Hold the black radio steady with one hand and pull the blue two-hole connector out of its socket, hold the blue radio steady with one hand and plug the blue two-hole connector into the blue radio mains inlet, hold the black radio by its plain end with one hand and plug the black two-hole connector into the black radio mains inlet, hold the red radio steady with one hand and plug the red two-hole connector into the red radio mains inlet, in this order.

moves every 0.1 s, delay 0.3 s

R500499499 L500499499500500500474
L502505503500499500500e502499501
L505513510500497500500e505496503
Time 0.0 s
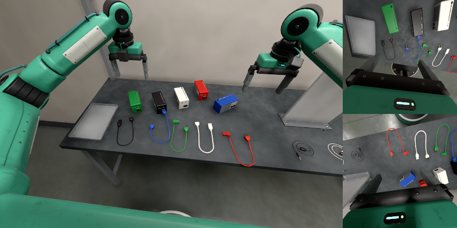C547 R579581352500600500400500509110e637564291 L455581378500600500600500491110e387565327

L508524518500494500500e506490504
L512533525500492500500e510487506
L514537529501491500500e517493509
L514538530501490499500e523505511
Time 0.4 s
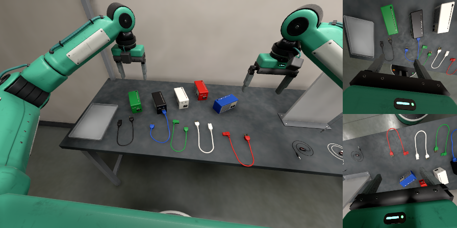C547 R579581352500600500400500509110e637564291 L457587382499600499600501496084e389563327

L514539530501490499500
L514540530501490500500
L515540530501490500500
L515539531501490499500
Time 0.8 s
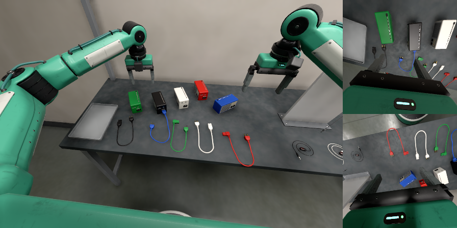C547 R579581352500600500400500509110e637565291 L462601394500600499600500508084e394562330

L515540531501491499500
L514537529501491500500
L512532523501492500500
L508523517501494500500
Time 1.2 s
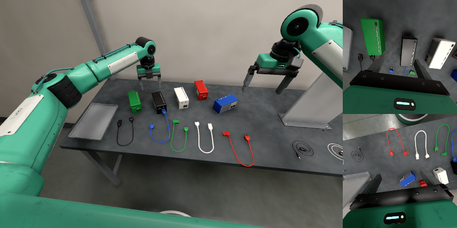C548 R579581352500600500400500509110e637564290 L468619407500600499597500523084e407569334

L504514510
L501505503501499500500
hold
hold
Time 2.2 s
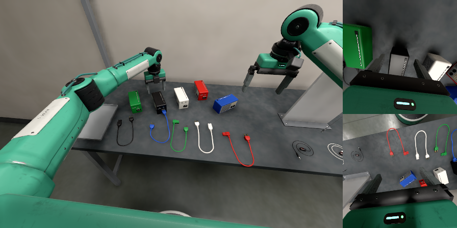C548 R579581352500600500400500509110e637564290 L472632418500600500594500533084e424574337

hold
hold
L499511498
L499524498
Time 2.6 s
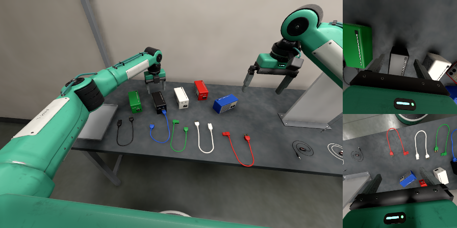C548 R579581352500600500400500509110e637564290 L472631417500600500594500533084e424574337

L499534497
L499536497
L498532497500500500500
L499523498
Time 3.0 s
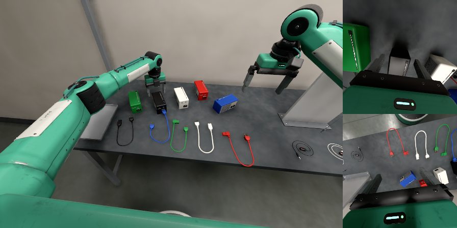C548 R579581352500600500400500509110e637564290 L472640417500600500594500533084e425579336

L499512498
L499504498
hold
L499498499500500500460
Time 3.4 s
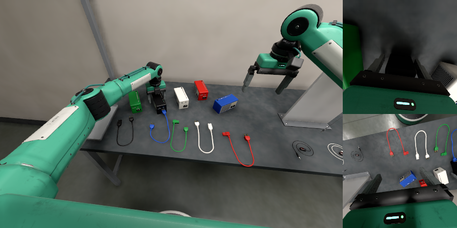C548 R579581352500600500400500509110e637564290 L472651416500600500594500533084e427584335

L499498499500500500460
L500499499500500500460
L499499498500500500460
L499499498500500499490
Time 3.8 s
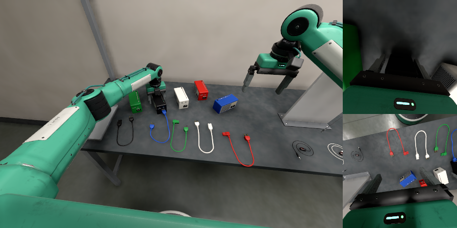C548 R579581352500600500400500509110e637564290 L472651417500600500594500533069e427584335

L499499498500500499490
L499499498500500500490
hold
hold
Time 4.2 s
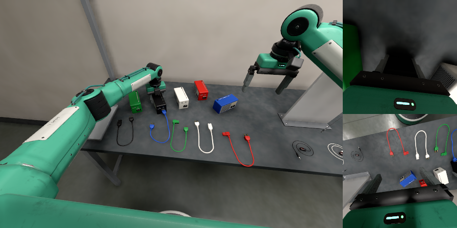C548 R579581352500600500400500509110e637564290 L472651417500600500594500533060e427584335

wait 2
R490505501502499500460e498498503
R479512505504497500460e497493505
R469518509507496500460e495489507 Le504498501
R462522511508495501466e493487509
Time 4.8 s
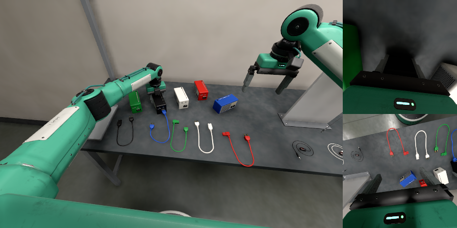C548 R578581352500600500400500509108e637564290 L472651417500600500594500533060e427584335

R458525512509495501500e489495513
R457527512509494501500
R456528513510494502500
R456527513510494502500
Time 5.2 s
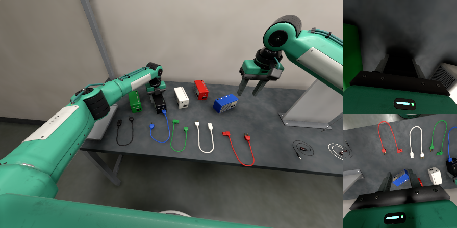C547 R565590356499600510400499503041e634560294 L472651417500600500594500533060e427583335

R456528513510494501500
R456527513509494501500
R456527512509495501500
R457526513510495501500
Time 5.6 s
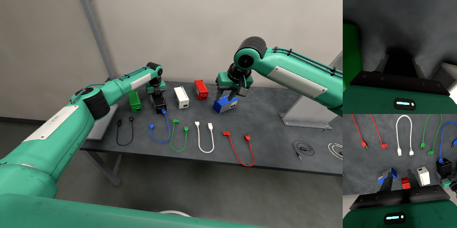C548 R546602362495597523400497494041e625566302 L472650416500600500594501533060e427583335

R457527513510494502500 L500499499
R456527513510494502500
R457527512509494501500
R456527512509494501500
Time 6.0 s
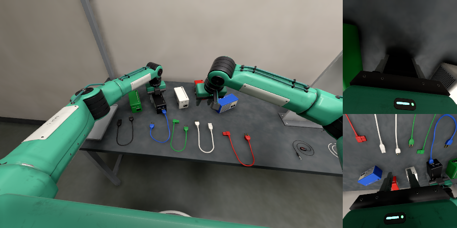C548 R528614368492593536401497485041e614574309 L472650416500600500594500533060e427583335

R457526513510495501500
R457526512510495501500
R458526512509494501500
R462523511509494501500e471516505
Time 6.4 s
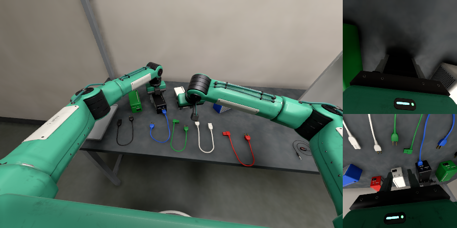C548 R509625373486588546403498476041e601582314 L472651417500600500594501533060e427583335

R472517508507496501500e478511503
R480511505505498501500e484508502
R490506502
R496502500
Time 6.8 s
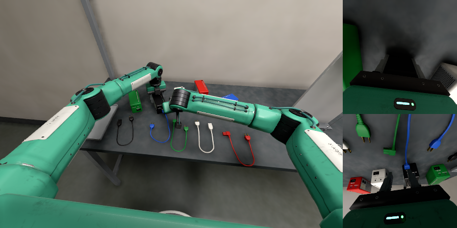C548 R492636378481581556405500468041e589589317 L472651416500600500594500533060e428583335

hold
hold
hold
hold
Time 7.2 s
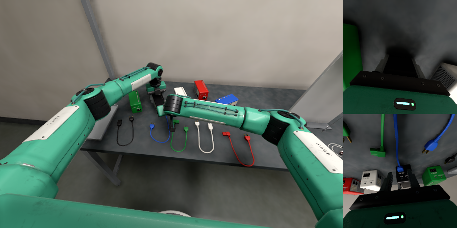C548 R488639379480579558406500467041e587591317 L472651417500600500594500533060e428583335

hold
R501498499
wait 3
R498506506501499500500
R496512512
R495516514501499501500
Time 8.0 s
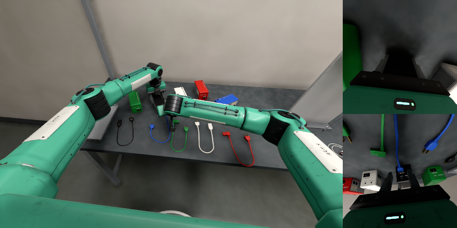C548 R488639379480579558405500467041e587591317 L472651417500600500594500533060e428583335

R495515513
R497513510
R498509506
R499504503
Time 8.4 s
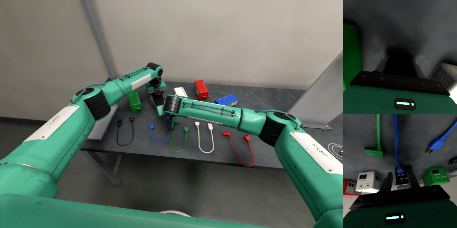C548 R487644384479578558406500466041e583594317 L472651417500600500594500533060e428583335

hold
hold
R501499499500500500460
R501499499500500500460
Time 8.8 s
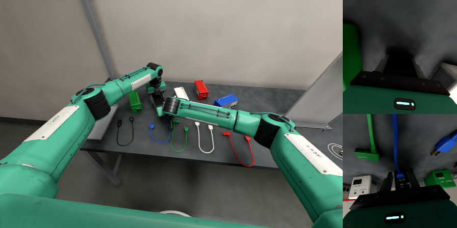C548 R485648387479578558406500466041e582595317 L472651417500600500594500533060e428583335

R500499499500500500460
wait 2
R500499499500500500471
R501499499
hold
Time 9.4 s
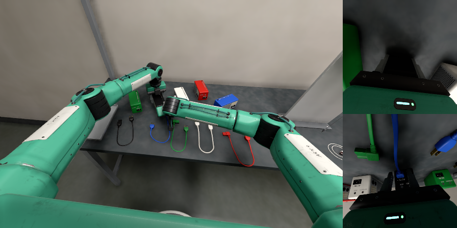C548 R485648387479578558406500466021e582595317 L472651417500600500594500533060e428583335

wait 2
R502499495
R503499491
R504499487 L499499499
R505500484
R506500481e509499498
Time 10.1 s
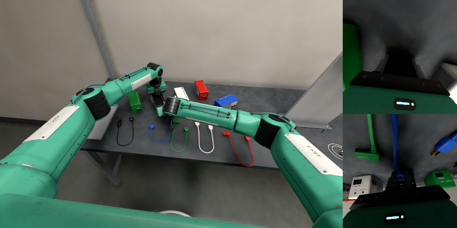C548 R486648386478578559406500466020e583595316 L473651416500600499594500533060e428583335

R506500479
R506499481
R505499483500500500500
R504499489
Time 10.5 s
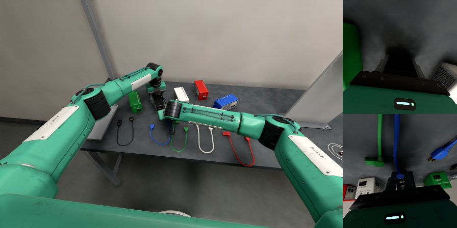C547 R488648380479578559406500466020e587595315 L472651417500600500594500533060e428583335

hold
hold
hold
hold
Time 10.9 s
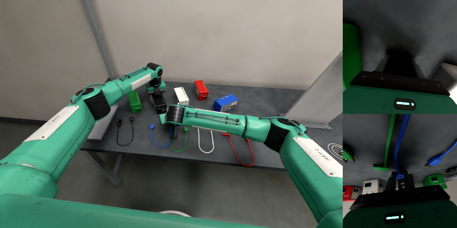C547 R490648375479578558406500466020e589596314 L472651417500600500594500533060e427583335

L500499499500500500524
hold
hold
hold
hold
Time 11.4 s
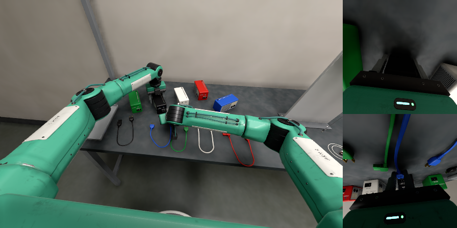C548 R490648375479578558406500466020e589596314 L472651417499600500594501533081e428583335

R500499499
L500499498
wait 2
R499486498
R497471497
R496457496e499478509
R495450496e498473511
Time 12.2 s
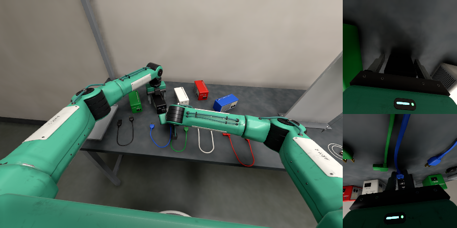C548 R490648375479578558406500466020e589596314 L472651416500600499594500533084e428583335

R495444496e497471511
R495446496 L500497498
R495444496 L500486499
R495446496 L500473499
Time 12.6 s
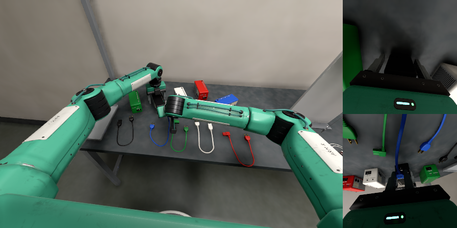C548 R488631374479578559406500466020e589588317 L472651416500600499594500533084e428583335

R495444495e493470508 L501459498501500499500
R495445495e494470507 L504452498501502499500
R495444495e493470506 L515454497502506498500
R498445496e492470505 L528463496504510496500
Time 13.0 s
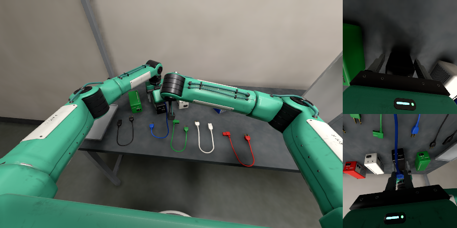C548 R486605373479578558406500466020e587573322 L472644416500600500594500533084e424579336

R506447495501499499500e500471502 L536473495506513495500
R516451493502498497500e508473499 L540480494506515494500
R531460492503497495500 L542483494506516494500
R544473491503495493500 L542484494507516494500
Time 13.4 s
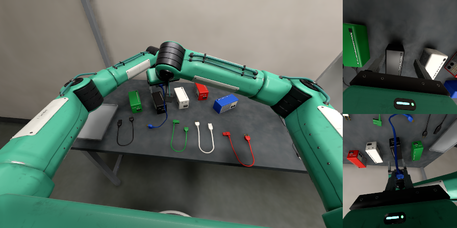C548 R485582371479578559406500466020e585560324 L481626416505600504597495523084e424573337

R552484490504494492500 L542485494507515494500
R555489491504495492500e548493479 L542484494506515493500
R555492491504495492500 L542484494506516493500
R554493490504494492500 L541484494507516494500e519496501
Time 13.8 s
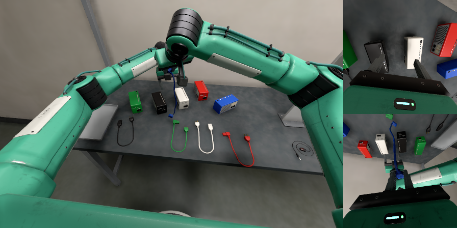C548 R496569369481577561408508461020e594554321 L496621414513599511599486502084e428573338

R553493490504494492500 L541486494508515494500e518496500
R554492491504495491500 L540491494508515494500
R553492491504495492500 L539498493508515495500
R553492491504494492500 L540503494509514495500
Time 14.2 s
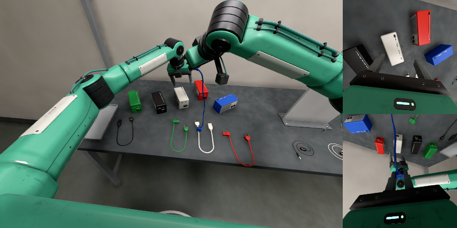C548 R522564365485575565414523454020e619551308 L516613412527595516594478474084e435571338

R553493491504494492500 L540507494510514495500
R553492491504495491500e535501458 L539511494511514495500
R551492491504495492500e533502456 L538514494512513495500
R546493491504495493500e527502458 L537514495512513496500
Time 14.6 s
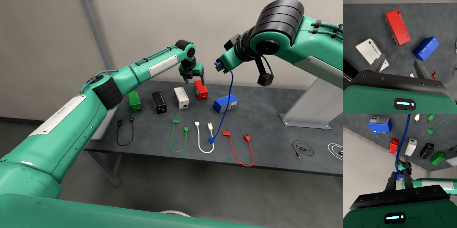C547 R545561362488572568422536449020e636552292 L533613410538590521584476451084e444574338

R537494493503496494500 L538515494511514496500
R526495495502497495500 L539515494511513496500
R511497498 L538514494512512495500e527509492
R502498499 L537513494512512496500
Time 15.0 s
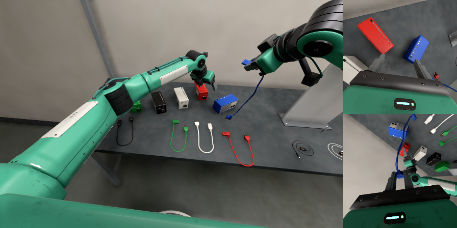C547 R567558359490569572431547446020e648552274 L550620409548584526570482431084e453579335

L535510495512512496500
L534509494511511497500
L526506495509508498500
L517503496507505498500
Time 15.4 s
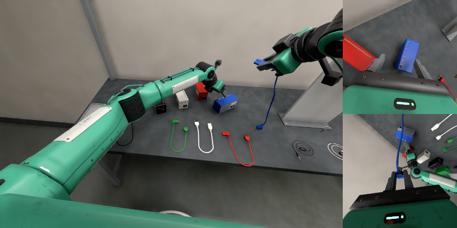C547 R572558358491568572433550445020e649553271 L567626407557576530555491417084e464583331

L506501498
L501499498
hold
hold
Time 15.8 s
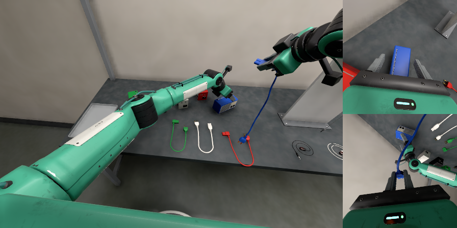C547 R572558358491568572433550445020e649553271 L578630406563571532545500411084e471585328

hold
hold
R498499499 L497498499
R497499499
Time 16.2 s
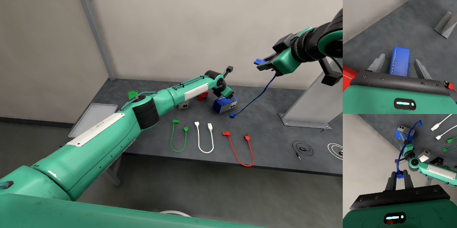C547 R572558358491568572433550445020e649553271 L578629406563571532546500411084e471585328

hold
R498499498
hold
hold
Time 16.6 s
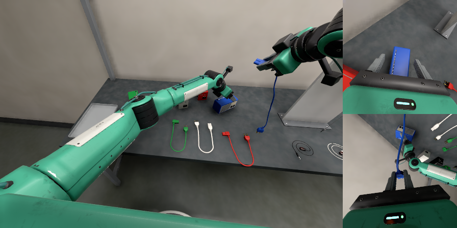C547 R571558358491568572433550445020e649553272 L578629406563571532546500411084e471585329

hold
L499506497
L500515497
L500522497
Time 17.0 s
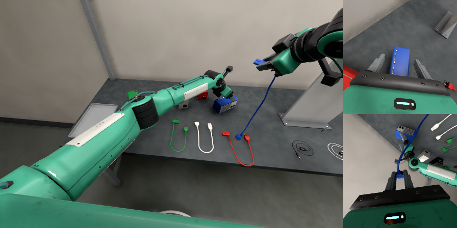C547 R571558358491568572433550445020e649553272 L578629406563571532546500411084e471585329

L500524496
L500521496
L500514497
L499507497
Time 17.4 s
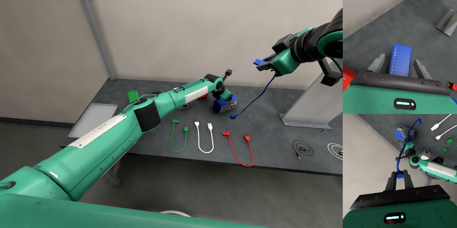C547 R571558358491568572433550445020e649553272 L578635406563571532546500411084e473588327

L498501498
hold
L498498499501500500460
L498498498500500500460
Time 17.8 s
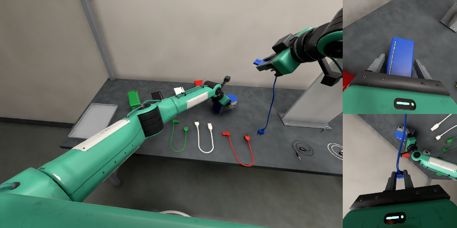C547 R571558358491568572433550445020e649553272 L579643405563571532546500411084e475591325

L498498498500500500460
L499498498500500500490
L499498498500500500490
L499498498500500500490
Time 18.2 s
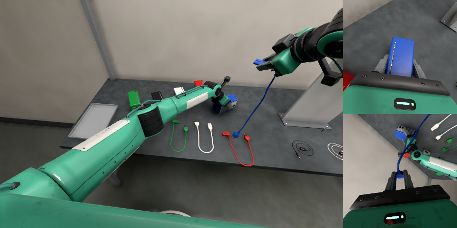C547 R571558358491568572433550445020e649553272 L578643405563571532546500411060e475591325

hold
hold
hold
hold
